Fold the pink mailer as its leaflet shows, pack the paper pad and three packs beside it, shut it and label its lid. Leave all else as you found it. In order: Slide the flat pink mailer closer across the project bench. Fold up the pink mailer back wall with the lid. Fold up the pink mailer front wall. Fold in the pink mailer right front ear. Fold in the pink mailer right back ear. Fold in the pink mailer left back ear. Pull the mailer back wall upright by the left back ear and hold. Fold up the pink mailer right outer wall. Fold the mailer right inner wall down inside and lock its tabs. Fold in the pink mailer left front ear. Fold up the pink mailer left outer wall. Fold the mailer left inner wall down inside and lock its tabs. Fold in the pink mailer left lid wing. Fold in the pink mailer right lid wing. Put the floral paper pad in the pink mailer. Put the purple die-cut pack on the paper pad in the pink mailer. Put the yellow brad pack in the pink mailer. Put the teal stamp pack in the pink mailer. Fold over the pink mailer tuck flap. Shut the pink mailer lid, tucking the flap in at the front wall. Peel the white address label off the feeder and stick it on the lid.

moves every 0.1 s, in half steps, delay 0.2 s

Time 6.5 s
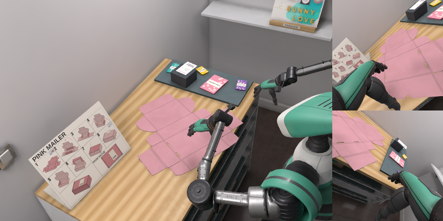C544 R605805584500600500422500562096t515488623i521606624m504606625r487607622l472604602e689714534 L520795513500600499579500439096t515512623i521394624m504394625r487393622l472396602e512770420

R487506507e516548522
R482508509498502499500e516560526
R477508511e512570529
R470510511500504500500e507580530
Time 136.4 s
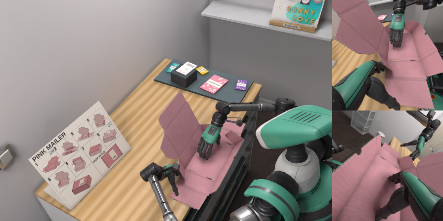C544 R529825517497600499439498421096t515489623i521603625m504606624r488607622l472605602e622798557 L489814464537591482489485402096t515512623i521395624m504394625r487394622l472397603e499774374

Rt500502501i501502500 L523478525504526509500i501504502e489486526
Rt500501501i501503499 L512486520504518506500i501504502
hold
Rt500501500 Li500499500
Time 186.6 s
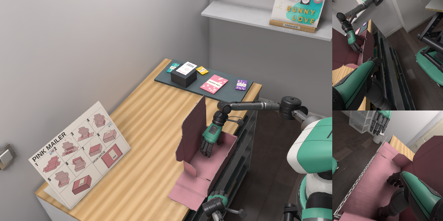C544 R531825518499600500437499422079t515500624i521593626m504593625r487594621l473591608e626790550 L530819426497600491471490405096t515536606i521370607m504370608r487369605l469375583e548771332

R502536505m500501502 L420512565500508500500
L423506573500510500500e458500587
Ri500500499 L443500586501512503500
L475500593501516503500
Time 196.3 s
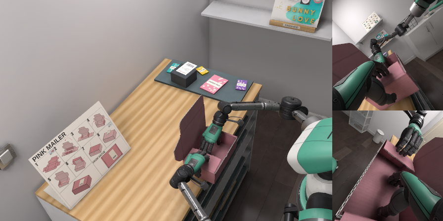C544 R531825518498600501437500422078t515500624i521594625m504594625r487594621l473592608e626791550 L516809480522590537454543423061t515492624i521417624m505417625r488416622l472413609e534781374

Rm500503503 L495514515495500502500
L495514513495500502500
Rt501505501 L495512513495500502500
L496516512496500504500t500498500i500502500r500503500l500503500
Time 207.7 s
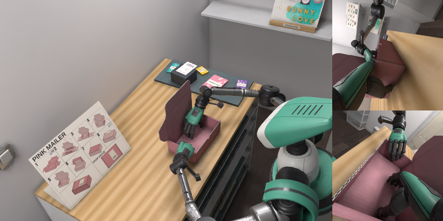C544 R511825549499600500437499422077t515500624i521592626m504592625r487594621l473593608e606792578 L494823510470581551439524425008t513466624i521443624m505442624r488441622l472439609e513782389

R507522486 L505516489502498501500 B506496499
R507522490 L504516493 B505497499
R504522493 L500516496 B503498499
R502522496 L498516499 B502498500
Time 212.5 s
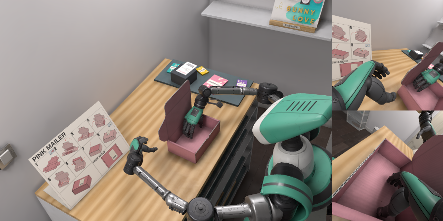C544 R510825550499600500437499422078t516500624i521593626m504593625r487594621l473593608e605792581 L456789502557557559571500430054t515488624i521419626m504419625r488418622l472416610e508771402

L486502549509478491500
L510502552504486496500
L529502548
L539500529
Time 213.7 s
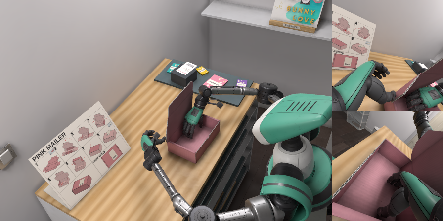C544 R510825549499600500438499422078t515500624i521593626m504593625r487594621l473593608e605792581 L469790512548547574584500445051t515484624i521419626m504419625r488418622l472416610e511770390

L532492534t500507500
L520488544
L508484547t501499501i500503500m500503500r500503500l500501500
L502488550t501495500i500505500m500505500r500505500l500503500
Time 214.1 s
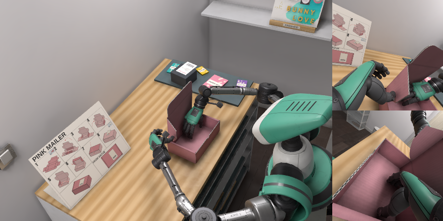C544 R510825549499600500438499422078t515500624i521593626m504592625r487594621l473593608e605792581 L477789516549547574583500445054t514487624i521419626m504419625r488418622l472416610e510766392

L498492548i500505500m500505500r500505500l500503500
L498496535i500505500m500505500r500505500l500503500
L501498521t502495500i500505500m500505500r500505500l500503500
L502500514t502495500i500505500m500505500r500505500l500503500
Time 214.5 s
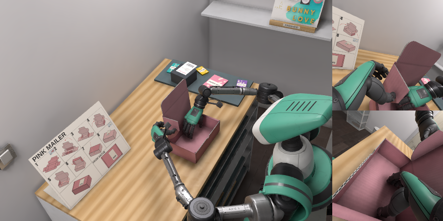C544 R510825550499600500438499422078t516500624i521593626m504593625r487594621l473593608e605792581 L478787526549547573583500444048t513486624i521424626m504424625r488423622l472419610e509765400

L503500513t502500500i500506500m499505500r500505500l500503500
L501502512i500506500m499505500r500505500l500503500
L502502510i500506500m500505500r500505500l500503500
L504502511i500506500m500505500r500505500l500503500
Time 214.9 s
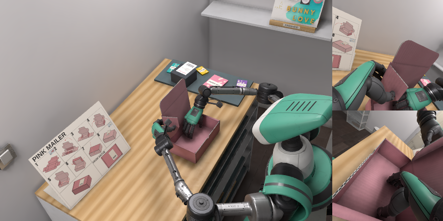C544 R510825550499600500437499422078t516500624i521593626m504593625r487594621l473593608e605792581 L479786528549547573583500445039t513485624i521431626m504430625r488430622l473423610e509764402

L504502511i500506500m500505500r500505500l500503500
L503504508i500506500m500505500r500505500l500504500e501494503
Li500506500m500505500r500505500l500504500e501492503
L501504503i500501500m500505500r500506500l500504500
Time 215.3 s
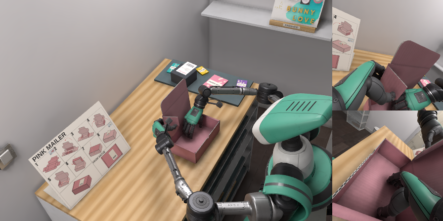C544 R510825550499600500437499422078t516500624i521593626m504593625r487594621l473593608e605792581 L479787530549547573583500445034t513486624i521438626m504437625r488436622l473427610e509764403

L500502504m500505500r500506500l500505500
L502504505m500505500r500506500l500505500
Lt501495500i500502499m500501499r500505500l500506500
L503502504t502483498i500508497m500502498l500510500
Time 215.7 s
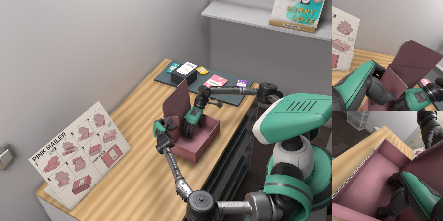C544 R510825550499600500437499422078t516500624i521593626m504593625r487594621l473593608e605792581 L480787530549547573583500445030t514486624i521440626m504442626r488443622l473433610e509763403

L503502504t503472494i499514495m501504497r500504498l500510500
Lt503468491i499515494m501508496r501507497
L500502504t502479494i499513495m500506498r501507497
L499502502t500490498i499512497m500505500l500505499
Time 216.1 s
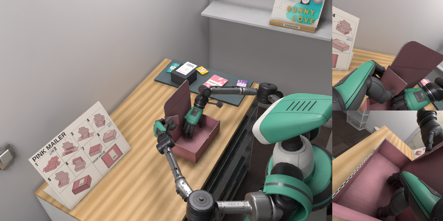C544 R510825550499600500438499422078t516500624i521593626m504593625r487594621l473593608e605792581 L481787531549547573583500445008t515469622i521448623m504446623r487447621l472444610e509763403

Lt501489497i499512496r501506497l500505500
Lt501485495i499513494m500506498l500504500
Lt502481493i499514493m500506497
hold
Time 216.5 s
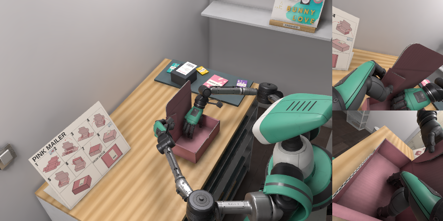C544 R510825550499600500438499422078t516500624i521593626m504593625r487594621l473593608e605792581 L481787531548547574583500445004t515469622i520451624m504450624r488450621l472449610e509763403

Lt502477492i499517493m501509497l501502499
Lm501510496
Lt501476492
hold
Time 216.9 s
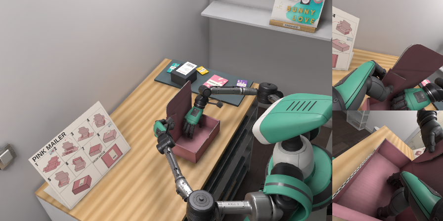C544 R510825550499600500438499422078t516500624i521593626m504592625r487594621l473593608e605792581 L481787531548547574583500445003t515469623i521452624m504452624r488451620l473451609e509763403

Lt501481494i499512495m501507497r500502499
L502506501t501493498i500504498m501502499r500501500
L501506498t501500500i501500500m500499500r500499500l500499500
L502506496t501501499i502498500r500499500l500498500
L501506494t500501499i501497500m500498499r500498500l500498500
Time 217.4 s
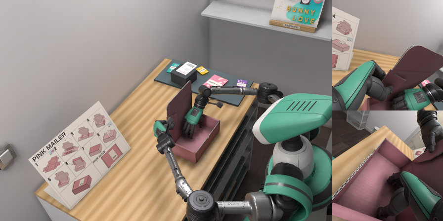C544 R510825550499600500438499422078t515500624i521593626m504593625r487594621l473593608e605792581 L481787530549547574583500445005t515472623i520453624m504451625r488451620l473451609e509763403

L499504493t500501499i501494501m500497499r500497500l500497500
L497504492t500503500i501491501m500492500r500492501l499492501
L496504489t500508500i501478498m499481500r500486501l499482500
R499506502t500505501i500496500m500497501r500496500l499498501 L493502487t500514501i501473495m501474500r500480500l501477499
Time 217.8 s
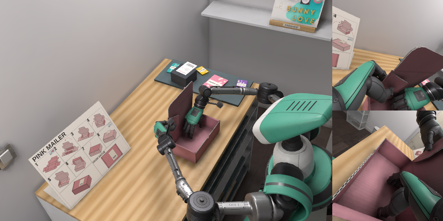C544 R510825550498600500438499422078t515500624i521593626m504593625r487594621l473593608e605792581 L481787529549547574583500445012t515475623i521449626m503448624r488447621l473447609e509763401

R506480496502502496500t500515501i500491500m500495500 L493500487t501520500i500468494m501478500r500483500l500481500
R513446493502506496500t501527499i500485500m500492500 L495500488t501519500i499484501m501488501r500484500l500485500
R517422488501508498500t501530496i500485499m500491499 L496498487t501514499i499497503
R520420488501508498500t499494499i500502499m500498500r500497500l500497501 L495498484t500503500i500505503
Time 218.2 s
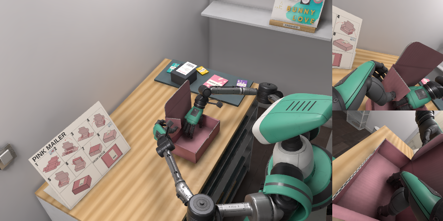C544 R511822549500600501437500423063t515510625i521586626m504589625r487590621l472592608e605791582 L480788526549547573583500445061t515493624i522416621m504420625r488425621l472422609e509764398

R522424496499508497500t499487501i500503500m500500501r500494500l500494501 L492500485t500495501i500504501
R526430506497510496500m500498500r500493500l500495500 L488502485t500492501
R539440533496516496500m500497500r500495500 L481500479
R551448559492522494500l500498500 L477498470t500497500
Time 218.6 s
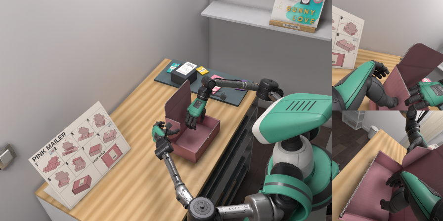C544 R515805548501600500432501427054t515514624i521582625m504585625r487586621l472586610e606785583 L478788523549547573583500445065t515498624i521418625m504418625r488418621l472416609e510765396

R557450574488526492500 L465496444t500498500e506514467
R558454576488526492500e563468509 L460494424499500502500t500504500i500494500m500495500r500494500l500494500e510510454
R554454574490526493500 L492492427490502506500t500510500i500489500m500489500r500489500l500489498
R546452573489524495500 L537488445480508512500t500508500i500490500m500490500r500490500
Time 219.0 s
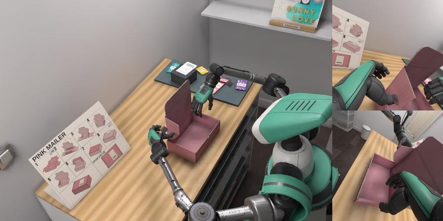C544 R526793561505600493420500440054t515513625i521581626m504582625r487582621l472584609e619780586 L472787514548547573584500445061t515494624i521418625m504418625r488418621l472416609e511768389

R523456570491522495500 L570488459473510518500t500503500
R492458565492520498500 L582488465470512519500t500498500
R453460557495516502500 L584490466469512518500e525448468
R425462552497512505500 L583492468469512518500e526452475
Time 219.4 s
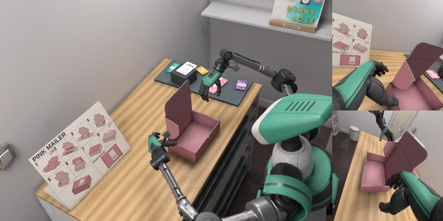C544 R534783576506599485411499455054t515513625i521581626m504582625r487582621l473584609e622776586 L481785502546563563581500441080t515502624i521407625m504407625r488407621l472406607e516759379

R412462550499512506500 L577496485469512520500e516454495
R412464550499512506500 L568508507470510523500e504456522
R410462549498512508500 L554512539472506524500e496446552
R413464543498512508500 L546522559472504524500e492442574
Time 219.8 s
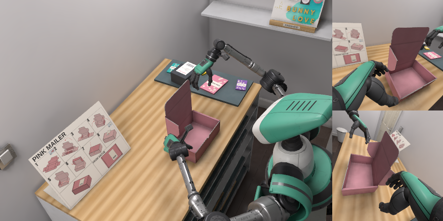C544 R518775587502598481407495464054t515513625i521581626m504582625r487582621l473584609e602773583 L497785496540581543576497435078t515500624i521407625m504407625r488407621l472406607e519749378

R419476518502508505500 L542526568473504527500e492444595
R424488486504504504500 L539526569475504528500e500446603
R430500458505500503500 L534530571476504526500e506454613
R434506440506498501500 L525534575477504524500
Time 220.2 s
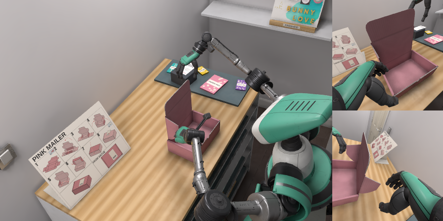C544 R501769593497598479405491470054t515513625i521581626m504582625r487582621l472584609e586765576 L506790508524594524574498433078t515500624i521407625m504407625r488407621l472406607e518737397

R438512433506496501500 L508546582476502521500
R442510437506496501500 L492558583477500520500
R463506461 L486572567484500514500e510520604
L488584546491500509500e503532573
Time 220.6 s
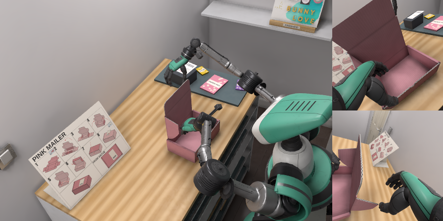C544 R487771581497598483406491468054t515513625i521581626m504582625r487582621l473584609e577765571 L509799524507600505573498432078t515500624i521407625m504407625r488407621l472405607e520734424

R501498498 L491590527e494542548
L493588514e481558529
L496570507
L498550504500500500500
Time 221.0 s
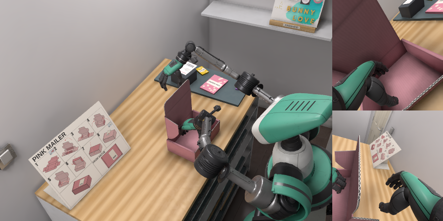C544 R484771578497599484406492468054t515513625i521581626m504582625r487582621l473584609e576765570 L507817533502600498573498432078t515500624i521407625m504407625r488407621l472405607e519743436

L503534499
L507536495m500497501e491526500
L505536494
hold
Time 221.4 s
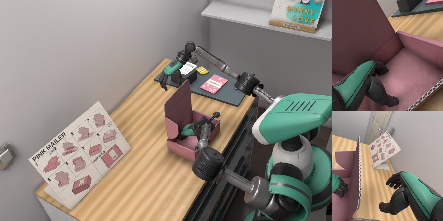C544 R484770577497599484406491468054t515513625i521581626m504582625r487582621l473584609e576765570 L506824534500600500573500432077t515499624i521407625m503408624r488407621l472405607e518747437

Lm501498502
Lm501497502
hold
Lt500502500i500500501m502497503
R494502504
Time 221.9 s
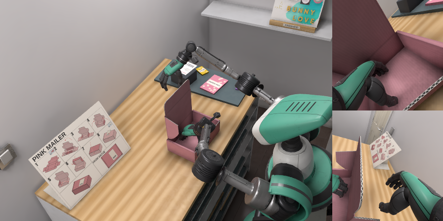C544 R484771577497599484406492468054t515513625i521581626m504582625r487582621l473584609e576765570 L507824534500600500573500432077t515499624i521407625m503408624r488407621l472405607e518748436

R493504505 Lm502496503
R493504505 L504538496t500502500i499500500
hold
hold
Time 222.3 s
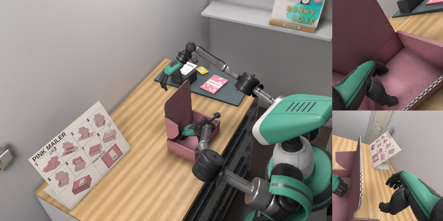C544 R484771577497599484406492468054t515513625i521581626m504582625r487582621l473584609e575765569 L506824534499600500573501432077t515499624i521407626m504408625r488407621l472405607e518747436

R496524504e512508508 Lm501495502
R496548504500502500500 Lt500503500
R496558504 Lm501495503
R497556505498502499500
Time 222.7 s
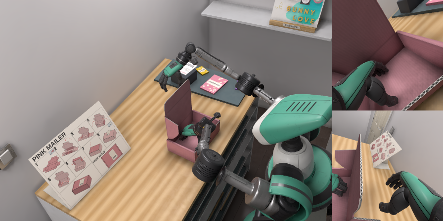C544 R484775577496599484406492468054t515513625i521581626m504582625r487582621l473584609e578767571 L507824534499600500573501432077t515499624i520407626m504408625r488407621l472405607e518747437

R506540514496504500500 Lm502494503
R518524522493506501500
R522512527487510500500 Lm502493502
R520506528480516499500 Lt500504500
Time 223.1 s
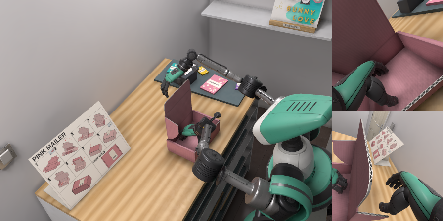C544 R486784579495598482405490471054t515513625i521581626m504582625r487582621l473584609e582774575 L506824534499600501573501432077t515499625i520407626m504408625r488407621l472405607e518747437

R515504528475520501500
R512504524472522502500t500499500 Lm501492502
R513506522470522501500
R513506522470522501500 Lt499500500m500498501
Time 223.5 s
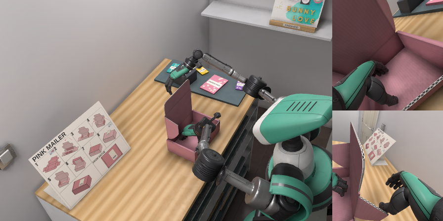C544 R490784584491594466402486487054t515513625i521581626m504582625r487582621l473584609e588777578 L506824534499600500574501432076t515499625i520407626m504408625r488407621l472405607e518747437

R514508521470522501500 Lt500495500i500502500m500501500
R515508519472524502500 Lt500490500i500505500m500502500
R514508516472524502500
R514508516470522501500 Lt501492501
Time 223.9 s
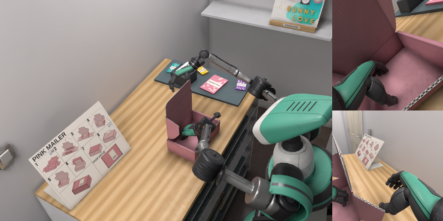C544 R494784587482585450402484508054t515513625i521581626m504582625r487582621l473584609e596782581 L507824534500600500573500432076t515499625i520407626m503408624r488407621l472405607e518747437

R516510517470522501500 Lt501494500i501503500m501501501
R517512515470522501500t500499499 Lt501496500i501502500
R520512510470522501500 Lt500497500m501500501
R521512508470522501500 Lt500498500
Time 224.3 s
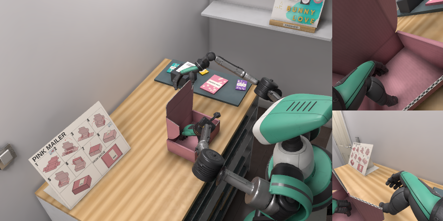C544 R498785589471572437405487528054t515513624i521581626m504582625r487582621l473584609e606786583 L507824534500600500573500432077t515499624i521407625m503407624r488407621l472405607e518747437

R521514508473522500500e559500507 Lt500498501i500501501
R521516506473522500500 Lt500499501
R530516499473522500500t500499501
R534516490475518501500
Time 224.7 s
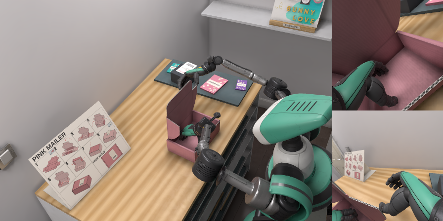C544 R503787590459558429411494546054t515512624i521581626m504582625r487582621l473584609e619787584 L507824534500600500573500432076t515498624i520407626m503407624r488407621l472405607e518747436

R536516482482512500500
R535516475489506499500
R529514470496502500500 Li501500500
R523514464t499499500
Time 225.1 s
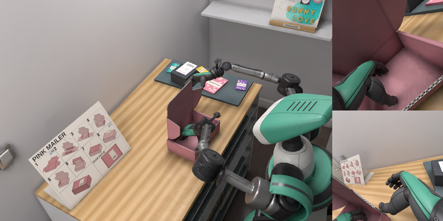C544 R511789586451548427417500556054t515513625i521581626m504582625r487582621l473584609e635780584 L507824534500600500573500432076t515498625i520407626m503407624r488407621l472405607e518747436

R513512462498500499500 Lt501500500
R500508460t499498500
R486500461
R474492467t500497500
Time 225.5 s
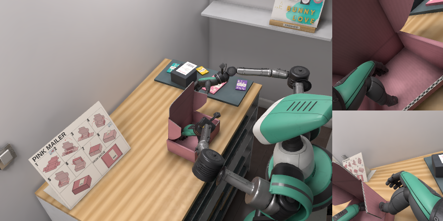C544 R514790578450547427417500556053t515513625i521581626m504582625r487582621l473584609e642771583 L507824534500600500573500432076t515498625i521407626m504407624r488407621l472405607e518747436

R463486475
R456488480t502502500i500497500m500497500r500497500l500498500
R455490486t502505500i500495500m500495500r500495500l500496500
R461496489i500495500m500495500r500495500
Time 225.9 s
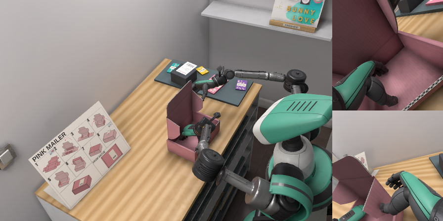C544 R508787571451547427417500556054t513512624i521580626m504581625r487581621l473583609e635780584 L507824534500600500573500432076t515499624i521407626m504407624r488407621l472405607e518747436

R472500493t503505500i500494500m500495500r500495500l500496500
R483502494t503499500i500494500m500495500r500495500l500496500
R488504496i500494500m500495500r500495500l500496500
R488504496t502498500i500494500m500495500r500495500l500496500
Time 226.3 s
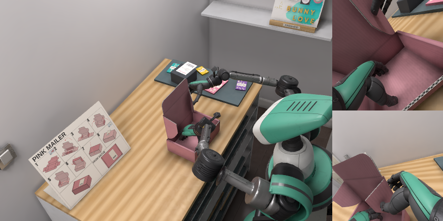C544 R503786569451547427417500556043t513515624i521573626m504574625r487575622l473578609e629786584 L507824534500600500573500432076t515499624i521407626m504407624r488407621l472405607e518747436

R488504496i500494500m500495500r500495500l500496500
R488504496i500494500m500495500r500495500l500496500
R491506495i500494500m500495500r500495500l500496500
R492506498i500494500m500495500r500495500l500496500
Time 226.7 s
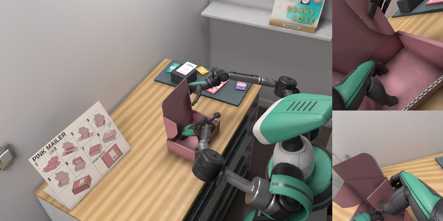C544 R501786567451547427417500556039t514512624i521565626m504568625r487568622l473572609e627787584 L507824534500600500573500432076t515498624i521407626m504407624r488407621l472405607e518747436

R494506499i500493499m500495500r500495500l500495500
Ri500493499m500495500r500495500l500495500
R494506499i500494500m500495500r500495500l500495500
Ri500496500m500495500r500495500l500494500
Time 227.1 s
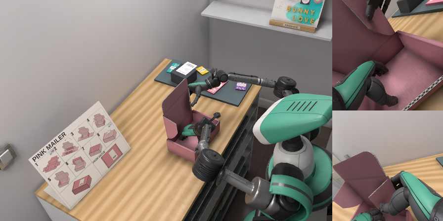C544 R501786566451547427417500556032t514512624i521557625m504561625r487562622l473567609e627787584 L507824534500600500573500432076t515498624i521407626m504407624r488407621l472405607e518747436

Ri500501500m500495500r500495500l500494500
R495504502m500495500r500495500l500494500
R494506499m500495500r500495500l500494500
Rt501511499i500497499m500499499r500494500l500492500
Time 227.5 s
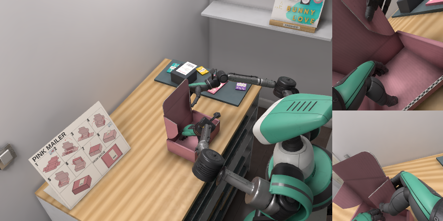C544 R501787566451547427417500556028t514512624i521556625m504555625r487555622l473559610e627787584 L507824534500600500573500432076t515498624i521407626m504407624r488407621l472405607e518747436

R496506500t501514499i500494499
Rt501515499i500493499m500498499r501498499l500495499
R495504502t500512499i500493498m500497499r501496498
Rt500510498i499492497m500495499r501496498l500498500
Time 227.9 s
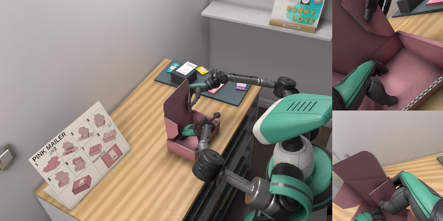C544 R501787565451547427417500556017t515521624i521552625m504553625r487551622l473551609e627787584 L507824534500600500573500432076t515498624i521407626m504407624r488407621l472405607e518747436

Rt500510498i499492497m500495499
Rt500510498i499492498
Rt500511498i500492498m501496499r500498499
Rt501513497i499490496m501495499
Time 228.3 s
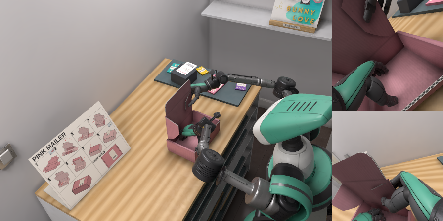C544 R500787565451547427417500556006t515527623i520547624m504548624r488548621l473549609e627787584 L507824534500600500573500432076t515499624i521407626m504407624r488407621l472405607e518747436

Rt501515497i499489496m501494499r500497499
R496504503t501517496m500494498
Rt501519495i499490495m500494497
Rt502521494
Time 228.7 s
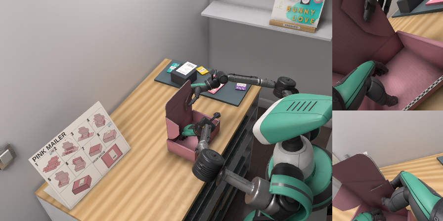C544 R500787565451547427417500556004t515527624i522545624m504546625r488547620l473549609e627787584 L507824534500600500573500432076t515499624i521407626m504407624r488407621l472405607e518747436

hold
R495506502t502525493
Rt502524493i496493497
Rt502526492i496492496m501495497
Rt503527491i497490495m501493496
